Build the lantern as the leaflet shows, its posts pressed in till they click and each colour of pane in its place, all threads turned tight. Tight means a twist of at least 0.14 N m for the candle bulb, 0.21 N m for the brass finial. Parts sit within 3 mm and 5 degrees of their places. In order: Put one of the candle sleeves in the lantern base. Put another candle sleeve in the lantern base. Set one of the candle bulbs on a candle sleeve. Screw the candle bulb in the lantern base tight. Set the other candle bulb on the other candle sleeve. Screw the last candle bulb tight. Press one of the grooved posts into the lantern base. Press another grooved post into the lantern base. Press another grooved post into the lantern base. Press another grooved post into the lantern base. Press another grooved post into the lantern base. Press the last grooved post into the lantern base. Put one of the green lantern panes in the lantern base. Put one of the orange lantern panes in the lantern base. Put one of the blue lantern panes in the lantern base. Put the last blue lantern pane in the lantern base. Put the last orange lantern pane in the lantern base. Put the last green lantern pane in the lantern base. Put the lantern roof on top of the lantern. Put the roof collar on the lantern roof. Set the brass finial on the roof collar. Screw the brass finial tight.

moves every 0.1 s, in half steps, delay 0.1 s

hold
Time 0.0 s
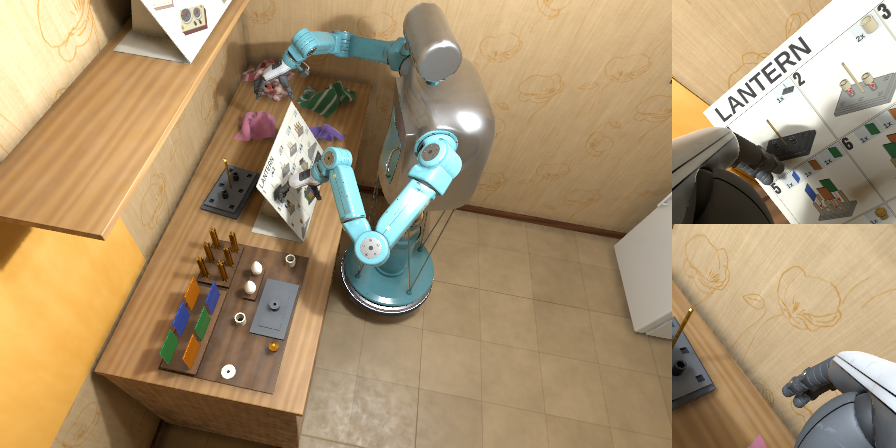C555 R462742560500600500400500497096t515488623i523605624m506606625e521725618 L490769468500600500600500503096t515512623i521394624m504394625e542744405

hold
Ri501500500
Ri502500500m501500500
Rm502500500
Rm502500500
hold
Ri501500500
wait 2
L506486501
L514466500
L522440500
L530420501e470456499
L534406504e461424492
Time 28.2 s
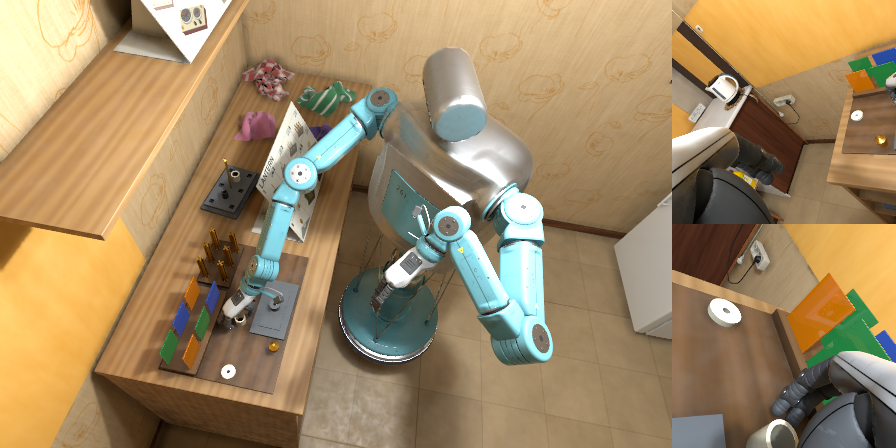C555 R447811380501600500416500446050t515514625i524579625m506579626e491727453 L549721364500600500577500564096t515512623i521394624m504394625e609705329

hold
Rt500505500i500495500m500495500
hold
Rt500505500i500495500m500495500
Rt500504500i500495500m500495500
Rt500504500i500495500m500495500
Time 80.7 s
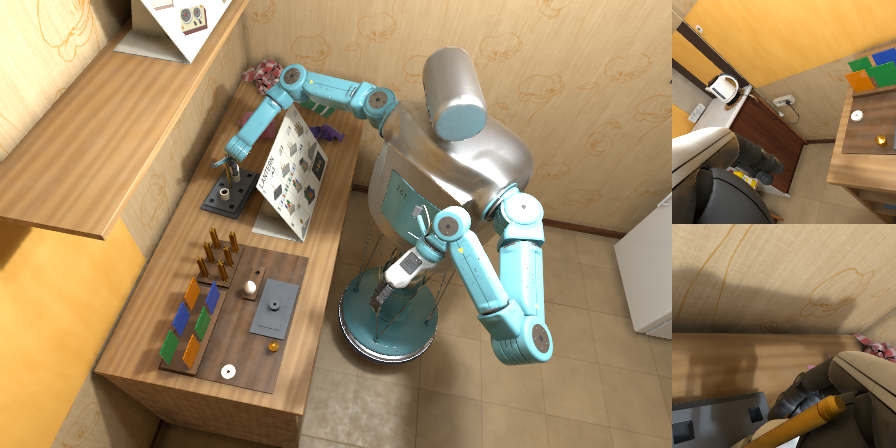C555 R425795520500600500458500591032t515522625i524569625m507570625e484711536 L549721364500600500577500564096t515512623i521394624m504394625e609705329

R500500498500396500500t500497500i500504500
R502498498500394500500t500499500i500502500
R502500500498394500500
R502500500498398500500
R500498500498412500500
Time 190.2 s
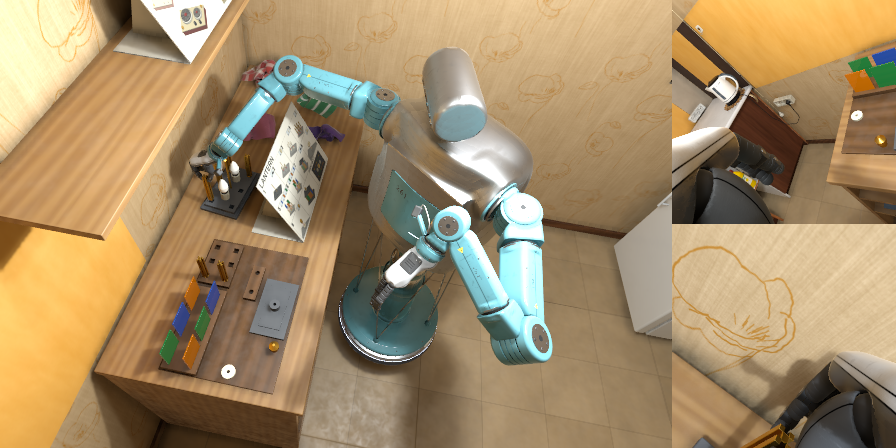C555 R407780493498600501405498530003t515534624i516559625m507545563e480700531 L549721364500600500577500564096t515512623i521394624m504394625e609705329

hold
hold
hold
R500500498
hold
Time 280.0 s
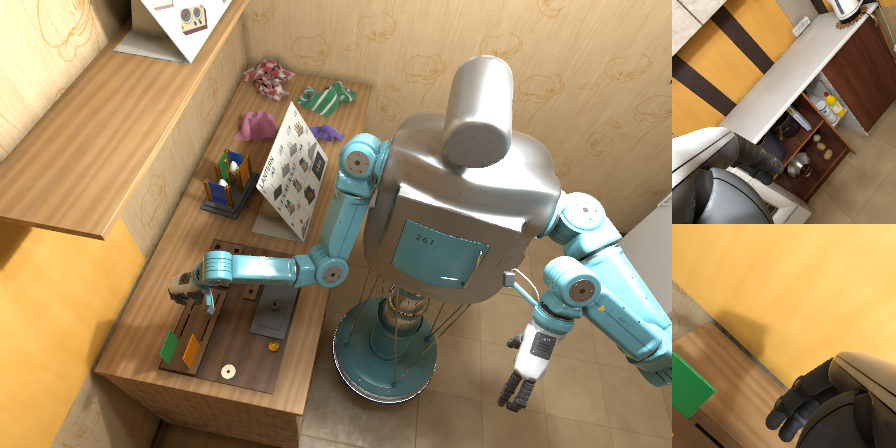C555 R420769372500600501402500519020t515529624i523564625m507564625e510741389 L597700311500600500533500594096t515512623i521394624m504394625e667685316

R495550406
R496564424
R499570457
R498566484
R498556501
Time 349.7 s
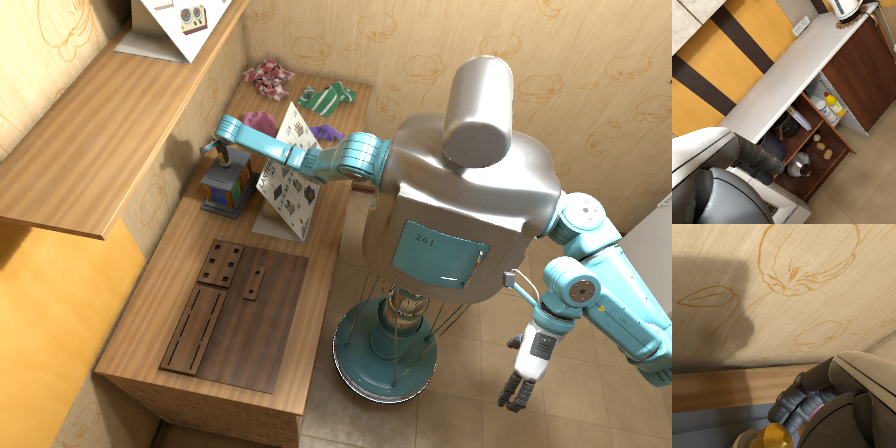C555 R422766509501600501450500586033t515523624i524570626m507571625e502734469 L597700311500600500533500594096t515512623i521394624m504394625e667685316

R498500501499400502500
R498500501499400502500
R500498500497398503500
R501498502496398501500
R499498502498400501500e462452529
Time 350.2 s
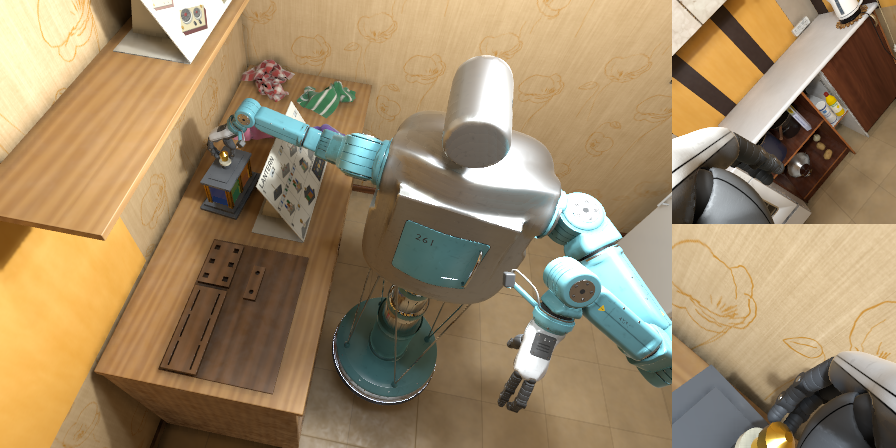C555 R422766508501600501403501523033t515523624i524570626m507571625e513726482 L597700311500600500533500594096t515512623i521394624m504394625e667685316

R497498503499402502500
R498498499499408502500
R498498501500420500500
R500498500500450500500
R499498498500480500500
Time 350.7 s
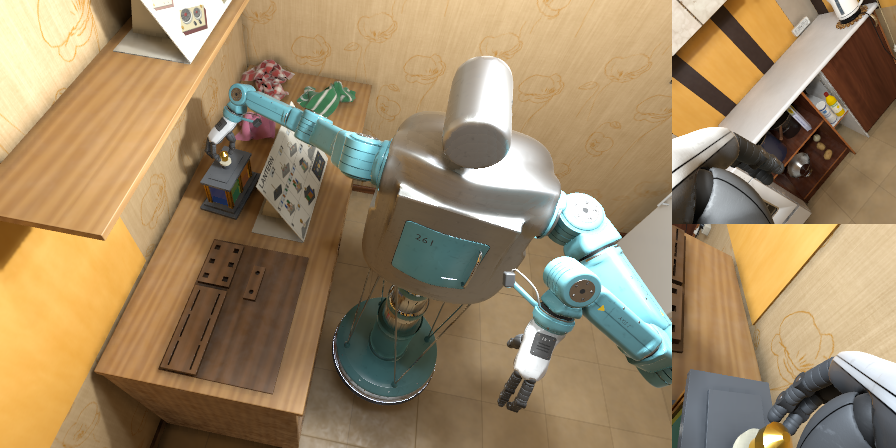C555 R422766509500600500421500439033t515523624i524570626m507571625e498712486 L597699311500600500533500594096t515512623i521394624m504394625e667685315

hold
hold
hold
Rt500505500i500494500m500496500
hold
Rt500505500i499494499m500496500
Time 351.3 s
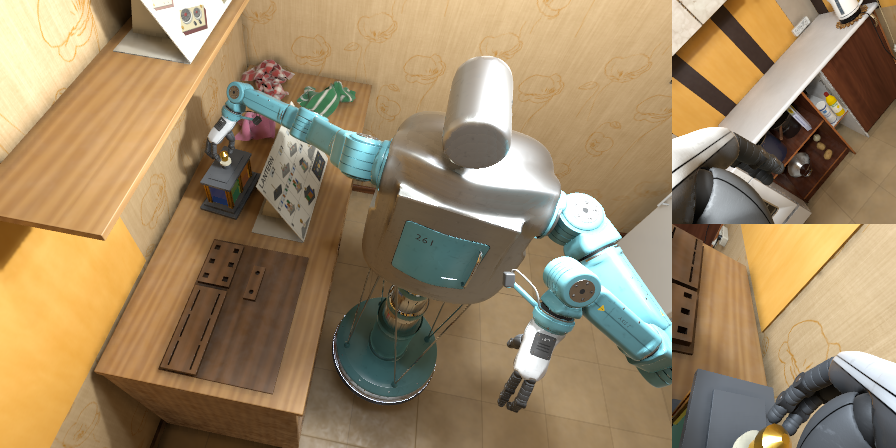C555 R422766509500600500423500436032t515523624i524570626m507571625e495710486 L597700311500600500533500594096t515512623i521394624m504394625e667685315

Rt500499500i499494500m500496501
Ri500499500m500496501
Rt501504499i500498499m500500499
Rt501512497i499497498m500498498
R501502502500506500500t502517496i499494498m500496497
R501500502500528500500t501512498m500496499
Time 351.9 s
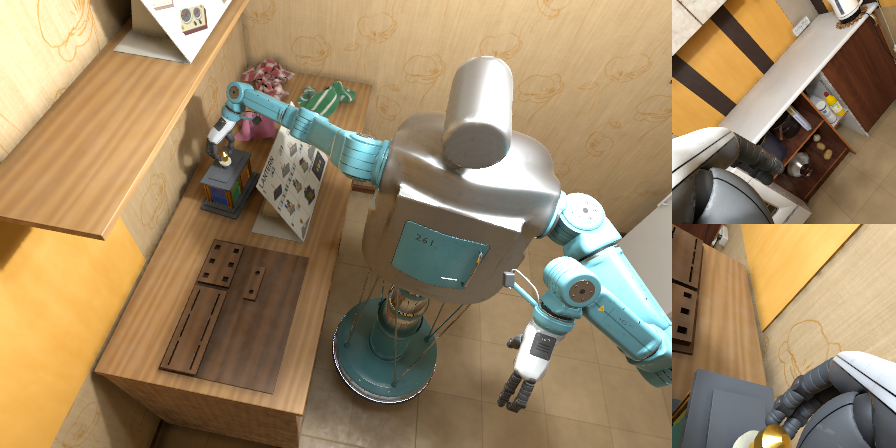C555 R422766509500600500423500436025t515526624i524565625m507566625e495710486 L597700311500600500533500594096t515512623i521394624m504394625e667685316

R500500500500554500500
R500500500500578500500t501511497
R499502502500594500500t502512497i499493498m499495498e574552488
R499502502501600502500t502514497i498492498m499494498
R498502501499602502500t502515496i498491498m499493498
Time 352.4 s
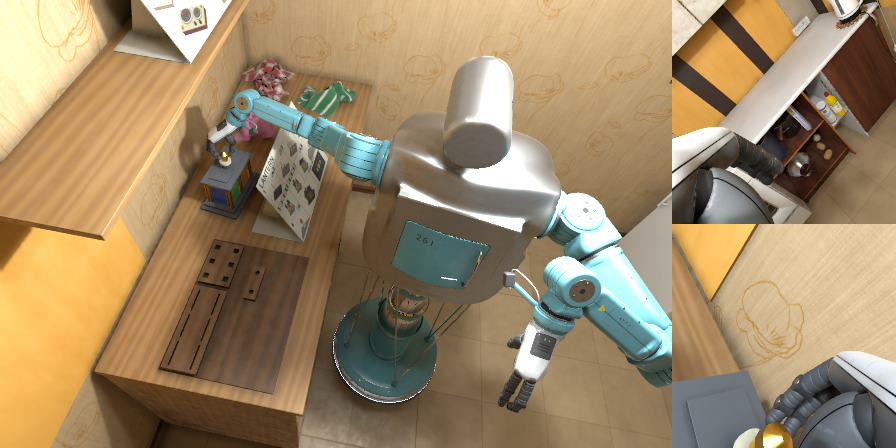C555 R422766509501600500401501483023t515527624i525565625m507566625e509719486 L597700311500600500533500594096t515512623i521394624m504394625e667685315

R498502501498602501500m500494498e509546464
R499502502500602500500
R499502502500602500500
R501502502500602500500
R501502502499604498500
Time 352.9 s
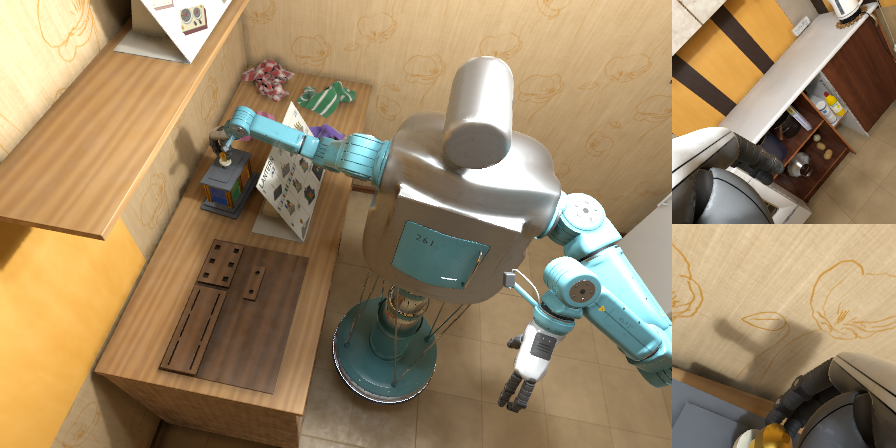C555 R422766509500600500426500567023t514527624i524564626m506565625e510730477 L597700311500600500533500594096t515512623i521394624m504394625e667685315

R501502504501604498500
R501502504501602498500
R501502502499602498500
R502502501499602498500
R502502501499600498500
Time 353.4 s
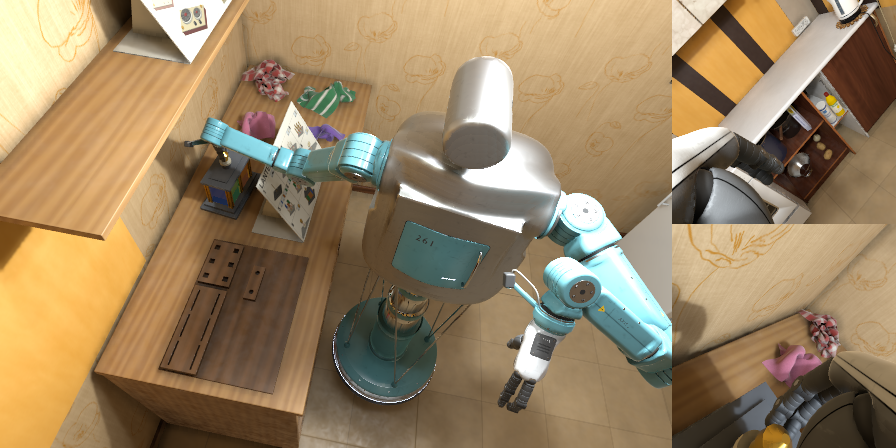C555 R422766509499600500507500600023t514526624i524563626m506565625e490731465 L597700311500600500533500594096t515512623i521394624m504394625e667685315

R502502501499590496500
R502502501499578498500
R502500499499552498500
hold
R502502499499506498500t504517496
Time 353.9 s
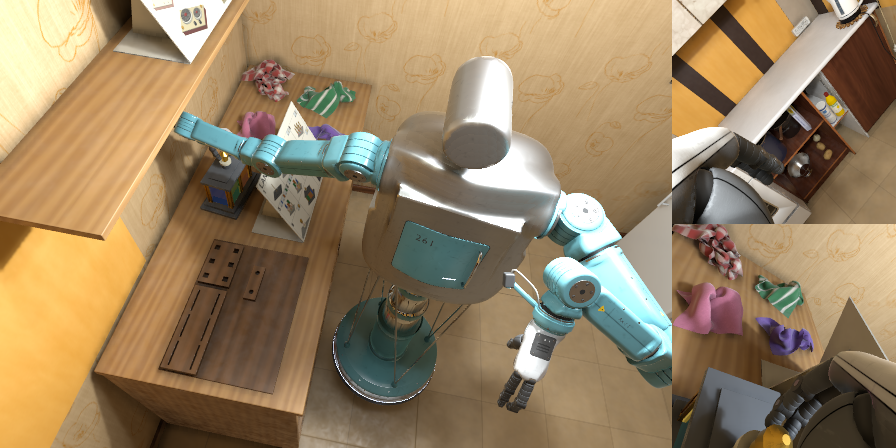C555 R422766509499600500572501570023t513526624i524563625m506564625e470713459 L597700311500600500533500594096t515512623i521394624m504394625e667685316

hold
hold
hold
R502502501500498500500t502511498i499495499m500497499
Rt500503500i500499500m500499500
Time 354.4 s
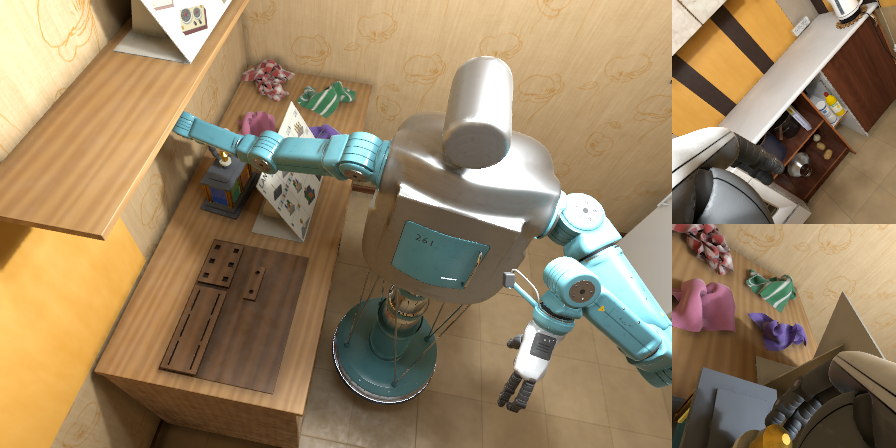C555 R422766509500600500574500568023t514526624i524563626m506564625e469711459 L597700311500600500533500594096t515512623i521394624m504394625e667685315

Rt500499500i500501500m500501500
R501502502500496500500t500499500i500502500m500502500
R498502501500472500500t500499500i500502500m500503500
R498500501500444500500t500499500i500503500m500503500
R499500498500420500500t500497500i500504500m500503500e581580517
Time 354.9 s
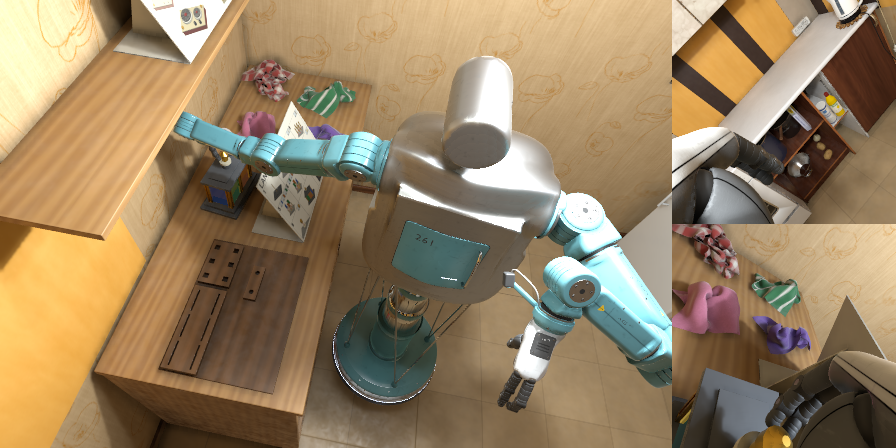C555 R422766509500600500571500570027t514523625i524565626m506566625e471715459 L597700311500600500533500594096t515512623i521394624m504394625e667685315

R500500500500406500500
R499500498500400500500t501499500i500503500
R500500500500400500500t501501499m500501500
R499500498498398501500
R500500500498398501500t501501500e583508548
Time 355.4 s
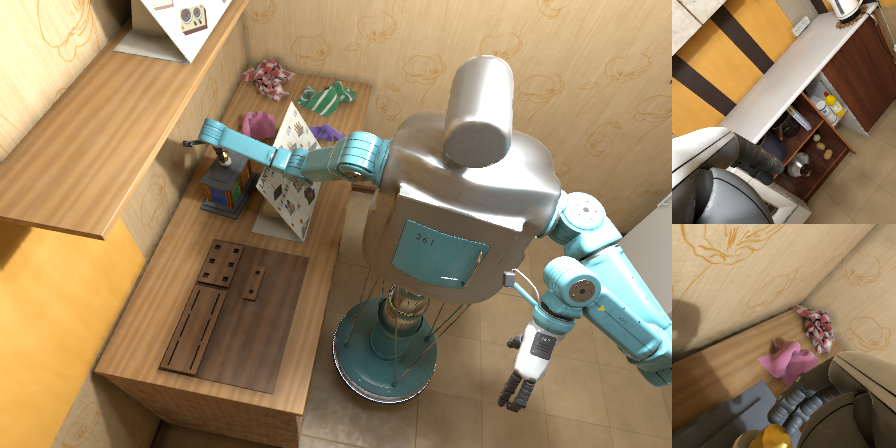C555 R422766509500600500493500600033t514521625i524570626m506569625e494732466 L597700311500600500533500594096t515512623i521394624m504394625e667685316

R498498501498400501500m500501500
R499498502499400502500
R498498501499398502500
R500500500499398502500
R501498502498400501500
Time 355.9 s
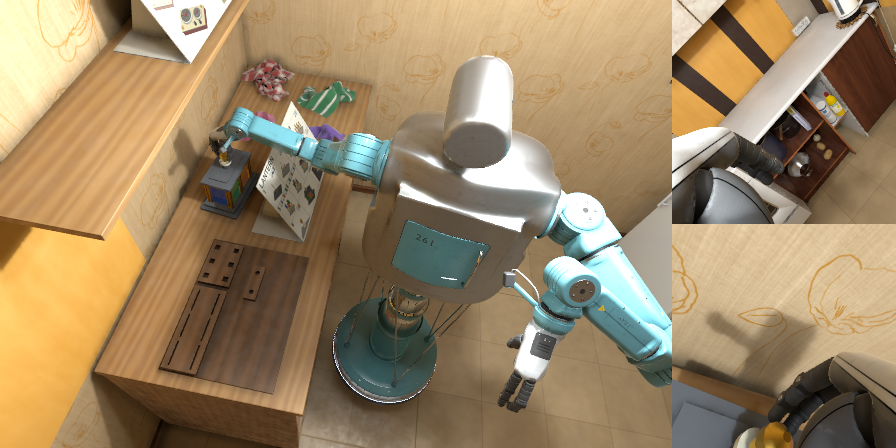C555 R422766509501600501417500556033t515522625i524570626m506571625e512730478 L597700311500600500533500594096t515512623i521394624m504394625e667685316

R499498502498400501500
R496498501498400501500
R498498501497402503500
R498498501497408503500
R498498501499418502500
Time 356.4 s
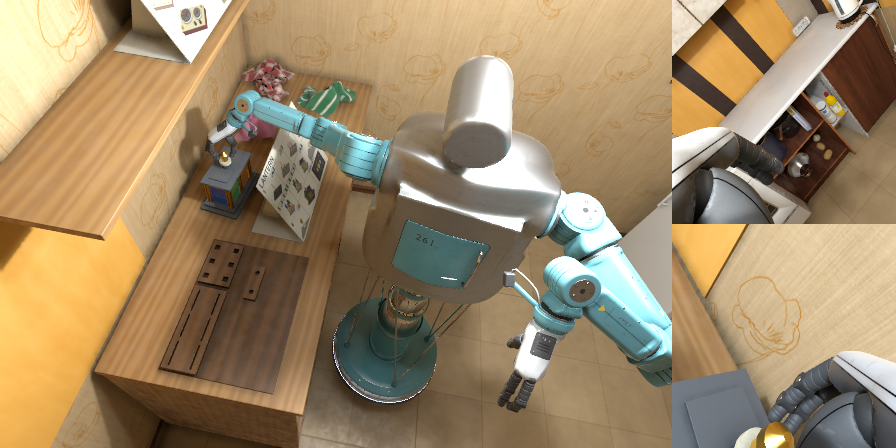C555 R422766509501600500405501470033t515522625i524570626m506571625e507717487 L597700311500600500533500594096t515512623i521394624m504394625e667685316

R498498499500448500500
hold
hold
hold
hold
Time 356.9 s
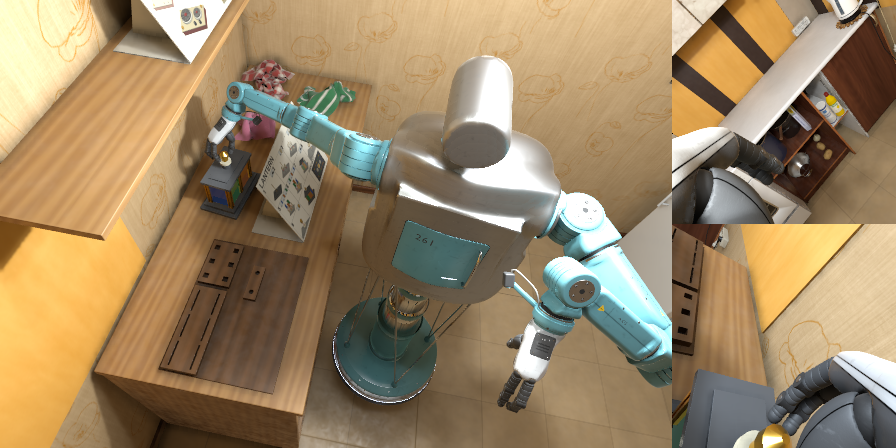C555 R422766509500600499423500436033t515522625i524570626m506571625e495709486 L597700311500600500533500594096t515512623i521394624m504394625e667685316

Rt500506500i500494500m500496501
hold
Rt500506500i500493500m500495500
Rt500500499m500494500
Ri499498499m500494499
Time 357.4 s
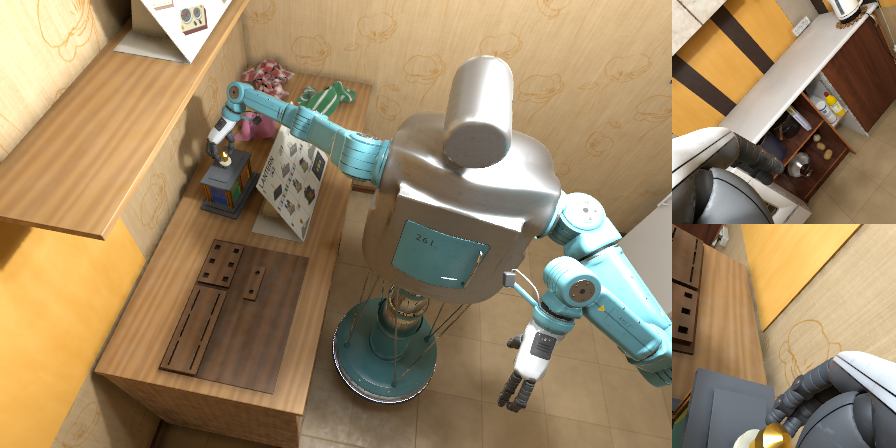C555 R422766509500600500423500436025t515526625i524566626m506567626e495709486 L597700311500600500533500594096t515512623i521394624m504394625e667685316

Rt500506499i499496499m500498499
R502500501500502500500t501514497i499494498m500497498
R502500501500506500500t501516497i499493498
R501500502500528500500t501514497m500495498
R500500500500554500500e563546504
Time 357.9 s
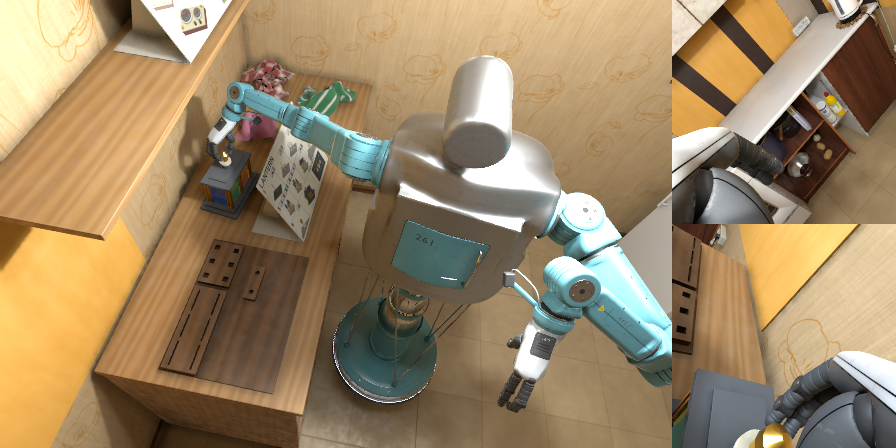C555 R422766509500600500422500437023t515527624i524564626m507565626e496709486 L597700311500600500533500594096t515512623i521394624m504394625e667685316

R500500500500578500500i499492498
R499500502500594500500t502515496i499491497m499493497
R499500502500600500500t502517495i498490497e558542486
R500500500501602502500
R500500500501602502500
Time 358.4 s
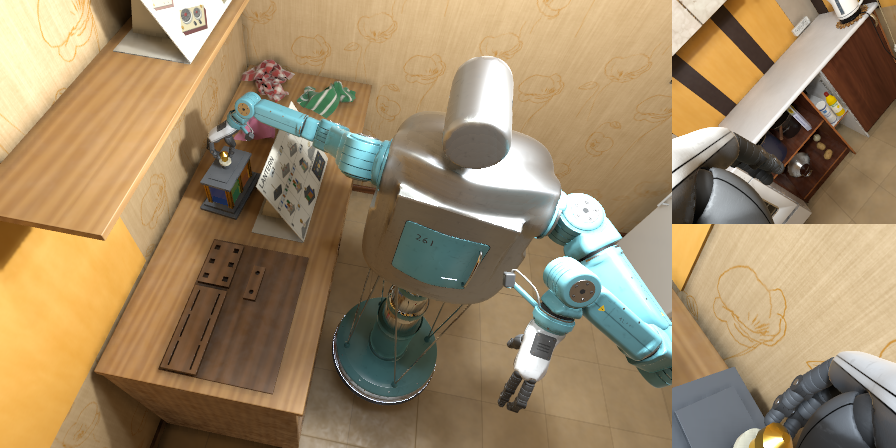C555 R422766509501600500400501492023t515527624i525564626m506565625e512721486 L597700311500600500533500594096t515512623i521394624m504394625e667685315

R499500502500602500500e485544459
R499500502500602500500
R499500502500602500500
R501500502500602500500
R501500504502602499500
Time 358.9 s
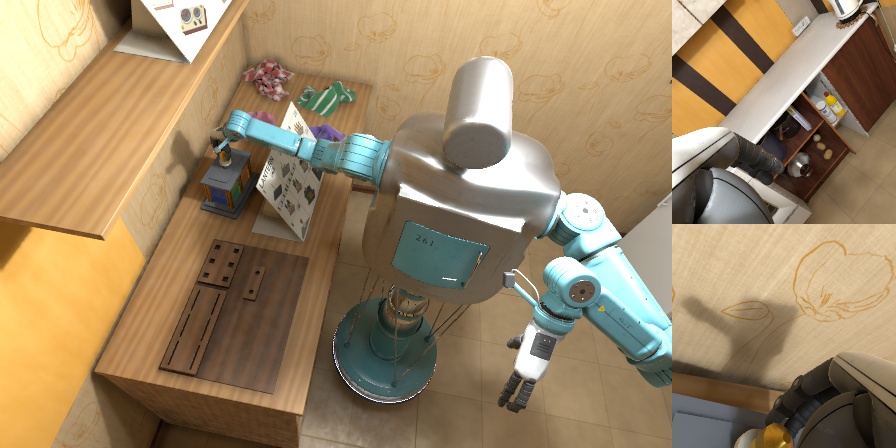C555 R422766509500600499432500574022t514527624i524564626m506565625e508731475 L597700311500600500533500594096t515512623i521394624m504394625e667685315

R501500502501602498500
R501500502501602498500
R501500502499602498500
R502500501500600500500
R502500501502588499500
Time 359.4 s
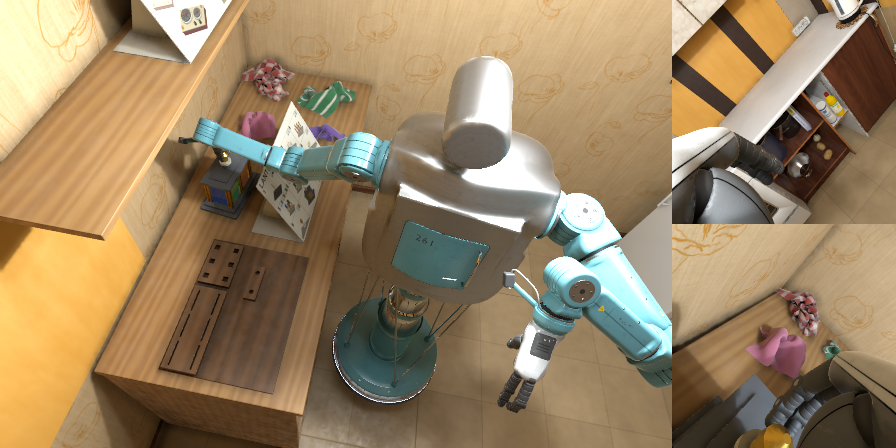C555 R422766509500600499517501599022t514527624i524564626m506565625e485727464 L597700311500600500533500594096t515512623i521394624m504394625e667685315

R502500501502574499500
R502500501501550498500
R502500499499524498500
Rt504517496
hold
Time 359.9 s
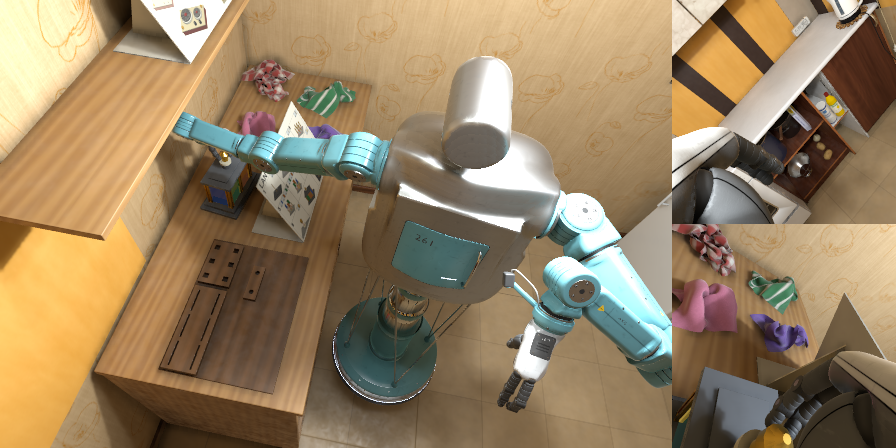C555 R422766509500600500573500568022t514527624i524563625m506565625e469711460 L596700311500600500533500594096t515512623i521394624m504394625e667686315

hold
Rt502512497i499494498m500496498
Rt500504499i500498499m500499499
Rt500499500i500501500m500501500
R501500502500494500500t500499500i500501500m500501500
R501500502500472500500t500498500i500502500m500502500
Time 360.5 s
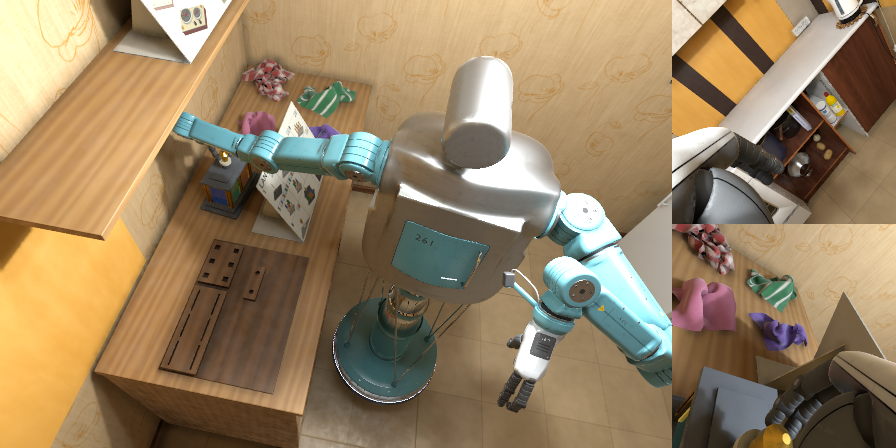C555 R422766509500600500573500568025t515525625i524564625m506565625e469711460 L597700311500600500533500594096t515512623i521394624m504394625e667685315

R500500500500444500500t500498500i500503500m500503500e561572512
R499502498500420500500t500497500i500504500m500504500
R500500500500406500500
R500500500500400500500t500499500i500503500
R500500500501400502500t500501500
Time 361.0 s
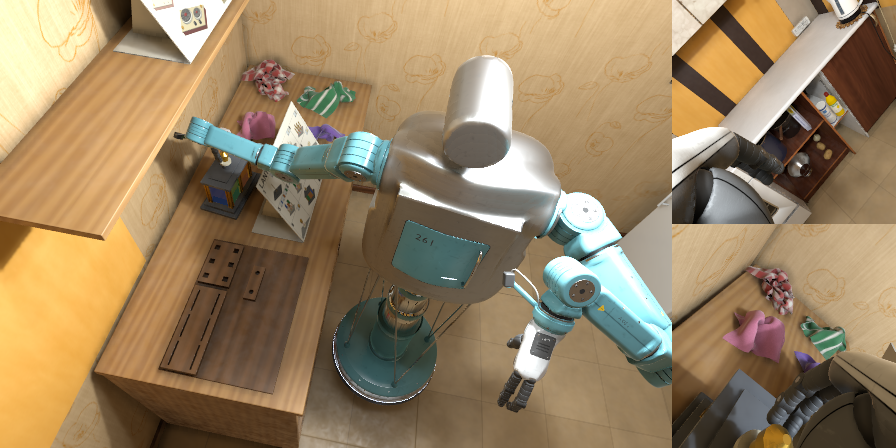C555 R422766509500600500529500596033t515522625i524569625m506570625e484727463 L597700311500600500533500594096t515512623i521394624m504394625e667685316

R498500501499400502500e591520546
R498500501498400501500
R500498500498398501500
R500498500499398502500
R498498501499400502500
